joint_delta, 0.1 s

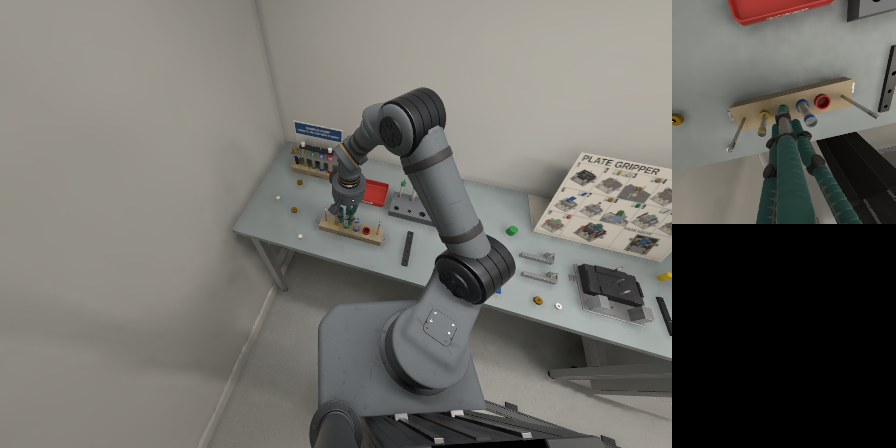R joints 39 -72 46 103 -9 37 13, 502 105 82, 0 0 -100, 17 -99 0, 22. Torso joints 854. Camera 9 166 824, 54 -2 -84, -5 -100 0

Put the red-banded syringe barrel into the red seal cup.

R498502485503496514496500
